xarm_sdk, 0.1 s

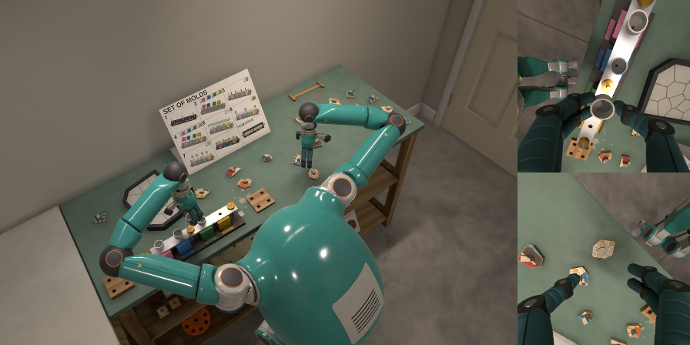R 287 -390 109, 0 -1 -100, -51 86 0, 67, tips 0 -43 145, 12 42 147, -12 42 147. L 412 117 161, 0 1 -100, 100 7 0, 24, tips 0 21 145, 12 -20 146, -12 -20 146. Base. Camera -374 516 1354, 47 -45 -76, -75 -66 -7
right.set_servo_cartesian([286.7, -390.2, 108.7, -179.8, -0.4, -149.4])
right.set_gripper_position(455)
right.move_thumb(0.0, -42.8, 145.3)
right.move_index(11.5, 41.8, 146.6)
right.move_middle(-11.5, 41.7, 146.6)
left.set_servo_cartesian([411.9, 116.9, 160.6, 179.7, -0.6, 94.0])
left.set_gripper_position(161)
left.move_thumb(0.0, 20.9, 145.0)
left.move_index(11.5, -19.8, 146.3)
left.move_middle(-11.5, -20.5, 146.3)
base.move(0.0, 0.0, 0.0)

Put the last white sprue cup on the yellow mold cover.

right.set_servo_cartesian([286.7, -390.1, 108.5, -179.9, -0.4, -149.4])
right.set_gripper_position(459)
right.move_thumb(0.0, -43.1, 145.3)
right.move_index(11.5, 42.1, 146.6)
right.move_middle(-11.5, 42.1, 146.6)
left.set_servo_cartesian([399.5, 58.2, 159.3, 179.6, -0.2, 94.9])
left.set_gripper_position(62)
left.move_thumb(0.0, 12.1, 142.1)
left.move_index(11.5, -12.9, 144.4)
left.move_middle(-11.5, -13.6, 144.3)
base.move(0.1, 0.1, 0.0)
